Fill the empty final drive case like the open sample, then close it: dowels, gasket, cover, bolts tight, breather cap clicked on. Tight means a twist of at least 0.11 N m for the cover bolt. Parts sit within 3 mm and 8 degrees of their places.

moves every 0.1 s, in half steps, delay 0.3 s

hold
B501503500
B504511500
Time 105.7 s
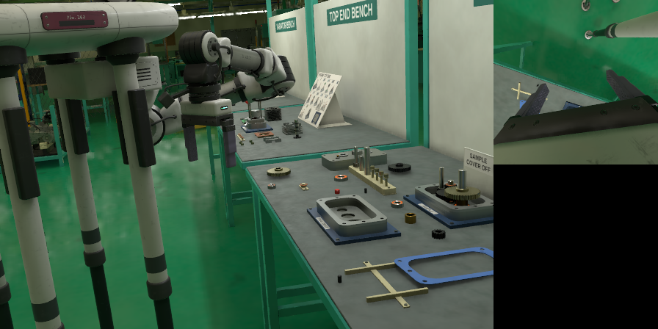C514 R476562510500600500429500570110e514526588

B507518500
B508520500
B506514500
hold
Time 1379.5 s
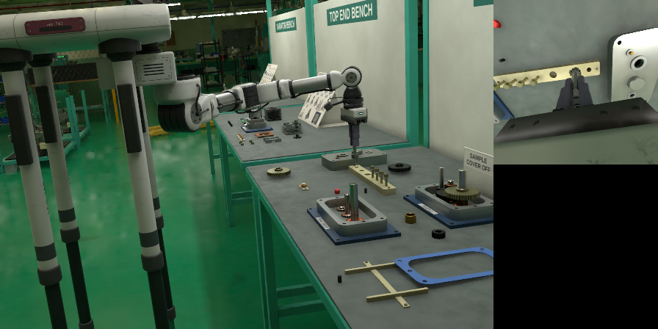C514 R581597680500600500476500597011e492549694

R471494399498502501500
R469496400500502500500
R469494400500502500500
R471494399498502501500
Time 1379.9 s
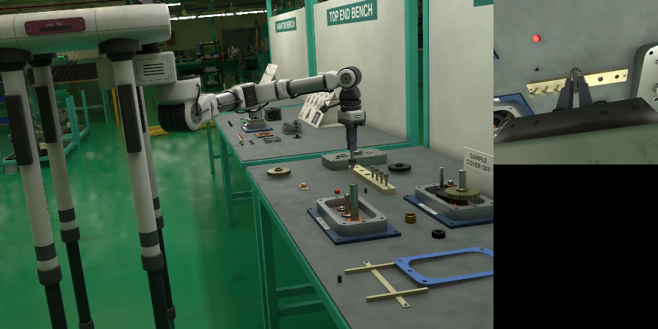C514 R574595658499600500478499597011e492549693

R471494399498504501500
R469496400
R469494400
R469494400500502500500e544514465
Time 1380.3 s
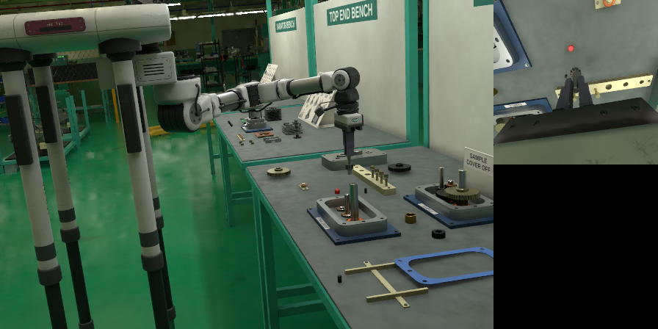C514 R568594636500600501479499598011e497548690

R469494400
R470496402498504501500
R470496402
R472506406
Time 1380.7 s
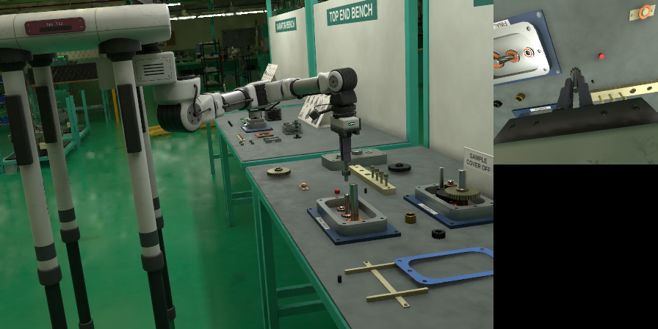C514 R562593614500600501481499598011e506548683

R476518415500502500500
R484536446
R492546475
R498530494
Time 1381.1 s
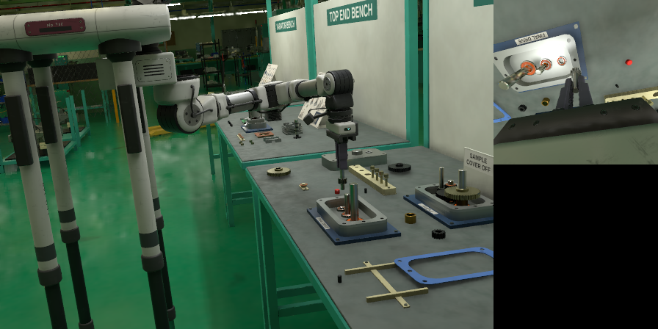C514 R555594591500600501483499598011e518548670

R500510500
hold
hold
hold
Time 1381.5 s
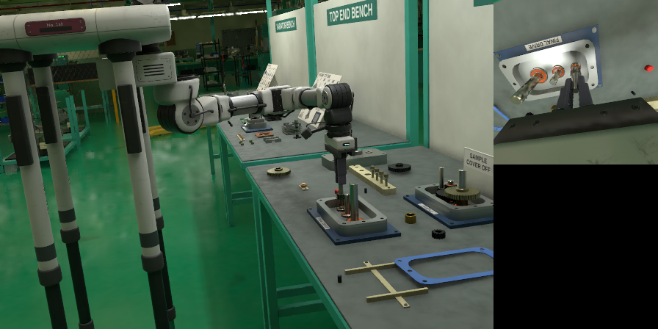C514 R554601585500600500483500599011e520551668

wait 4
R500500500
R500504500
R500506500
R500508500
R500510500
R500512500
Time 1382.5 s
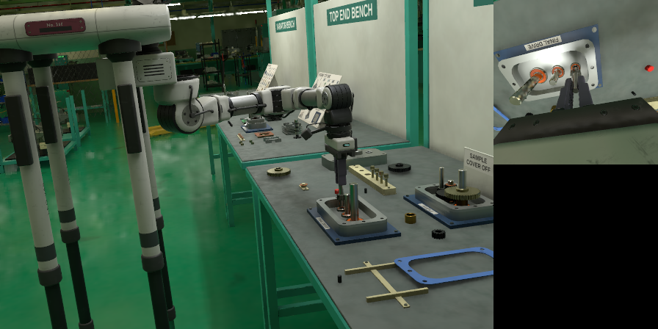C514 R554601585500600500483500599011e519551668

R500510500
R500510500
R500510500e498516501
R500508500e498516501
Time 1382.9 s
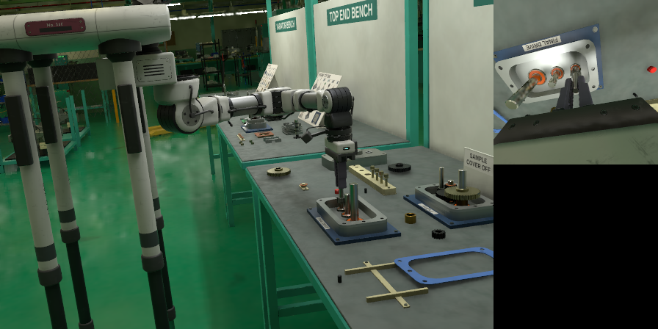C514 R554604585500600500483500599011e519553668

R500504500e500504500
R500502500e500500500
hold
hold
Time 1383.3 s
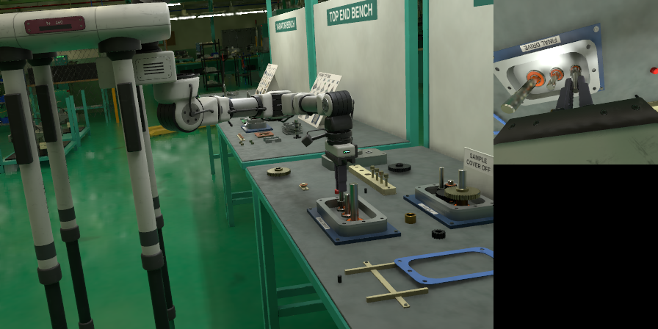C514 R554606585500600500483500599011e519555668

R500504500500500500510
R500504500500500500508
hold
hold
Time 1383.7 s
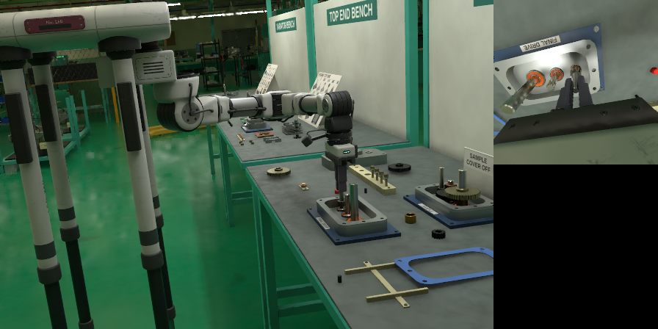C514 R554606585500600500483500599011e519555668

hold
R500500500
hold
hold
hold
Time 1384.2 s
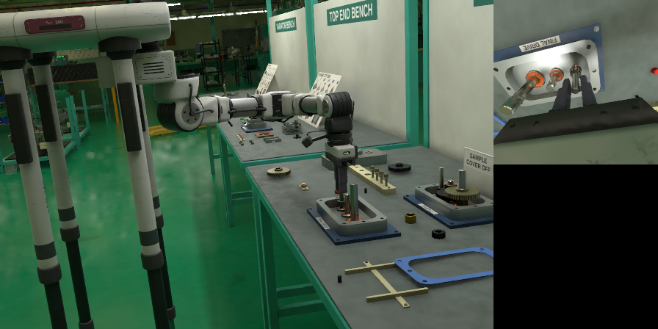C514 R554606585500600500483500599019e519555668

hold
R500476500e503496501
R502450499
R510434494
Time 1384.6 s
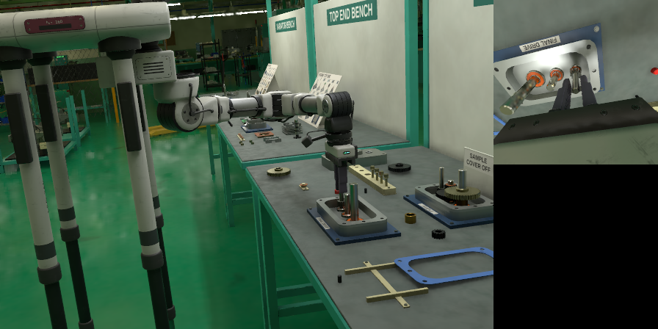C514 R554606585500600500483500599019e519555668

R526438485500500500507
R551476472
R573514461500500500513
R581532456
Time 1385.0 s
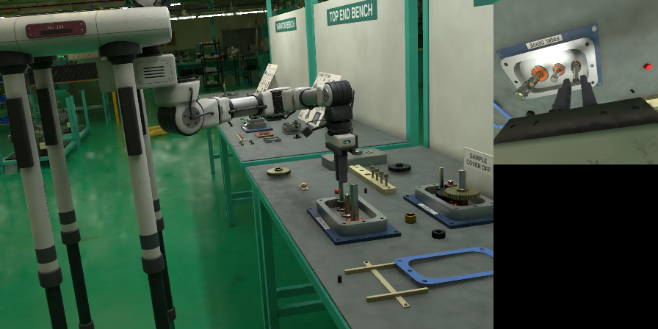C514 R555597585500600500483500599019e520551667

R582536453500500500519
R582536453
R583538455499500498505
R583538455
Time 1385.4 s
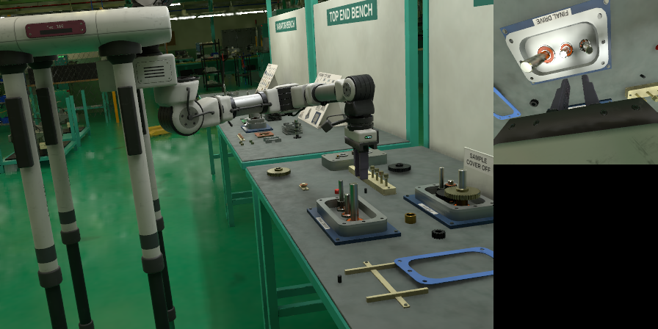C514 R568597577499600500483500599031e527550657

R576538460
R551542472
R527544487
R511530495
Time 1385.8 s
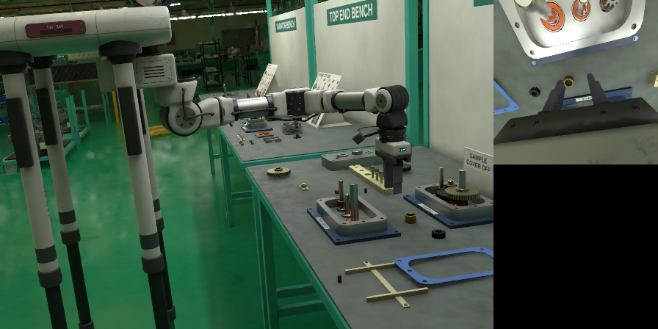C514 R588605567499600500483500599043e534552636

hold
R500502500
hold
hold
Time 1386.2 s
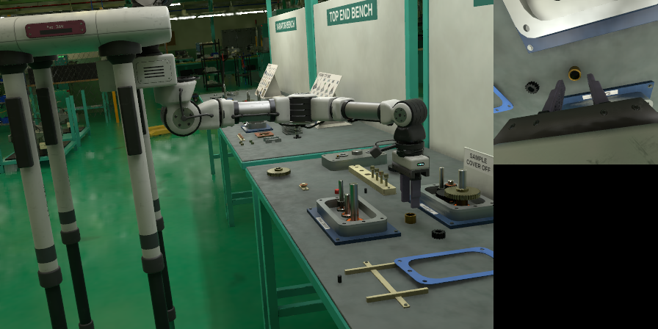C514 R594612564499600500483500599043e535555632

hold
hold
R499516498
R498532496
R497536497
